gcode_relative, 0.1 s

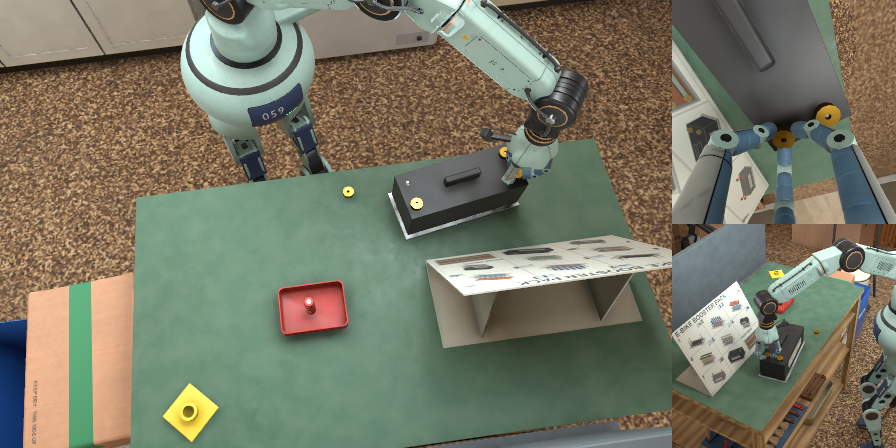R 574 333 118, 0 0 -100, -27 96 0, 19, tips 0 -18 146, 16 8 146, -15 9 146. Base. Camera 850 -241 1097, -35 18 -92, 51 86 -3

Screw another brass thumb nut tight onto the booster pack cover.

G91 G1 X0.0 Y0.0 Z0.0 A0.0 B0.0 C-12.8 S4.5
